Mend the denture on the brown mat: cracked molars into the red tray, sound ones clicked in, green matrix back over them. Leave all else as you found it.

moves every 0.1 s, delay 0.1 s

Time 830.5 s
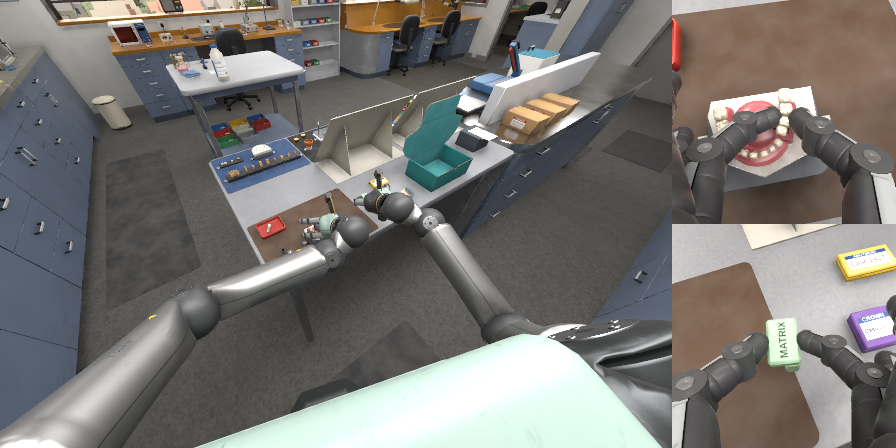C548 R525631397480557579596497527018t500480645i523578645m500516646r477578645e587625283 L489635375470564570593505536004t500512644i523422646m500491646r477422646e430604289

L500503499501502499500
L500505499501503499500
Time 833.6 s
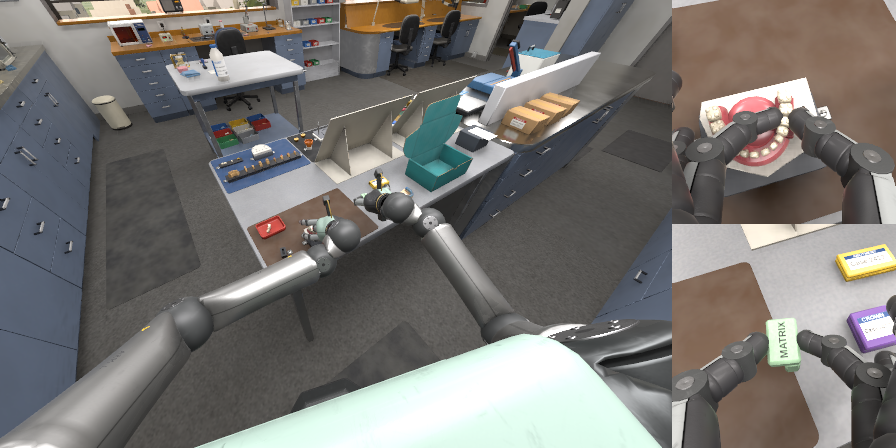C548 R525631397480557579596497527018t500480645i523578645m500516646r477578645e587625283 L490638375478565572596502527002t500512644i523423645m500492645r477423645e427609285

L500503499t500491496m500514494
L500503499
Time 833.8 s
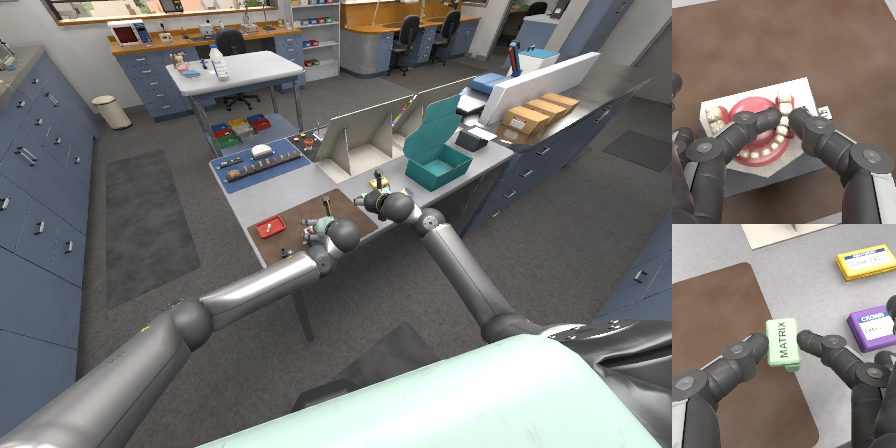C548 R525631397480557579596497527018t500480645i523578645m500516646r477578645e587625284 L489638375478565573596502527003t500512644i523423645m500491646r477423645e427609285

L500504498
Li500499500r500499500
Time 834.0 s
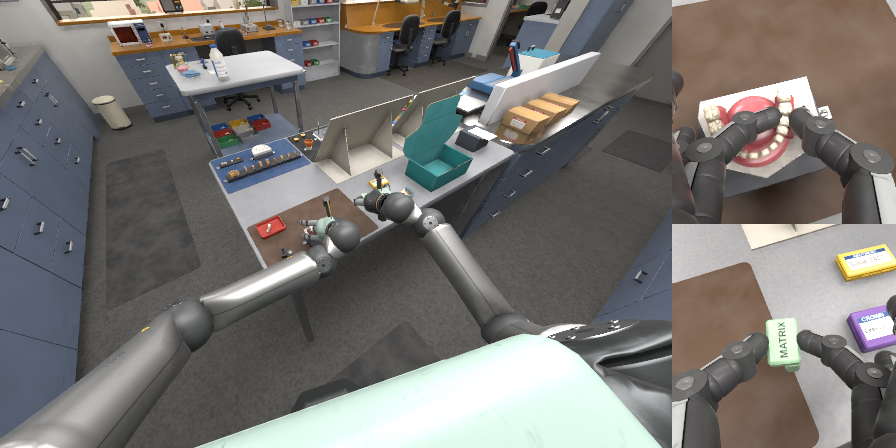C548 R525631397480557579596497527018t500480645i523578645m500516646r477578645e587625283 L490639375478565572596502527004t500512644i523423646m500491646r477423646e427609285

Lt500488495i500499499m500518491r500499499
Lt500486494m500521489
Lt500484492m500525486
Lt500487494m500520490
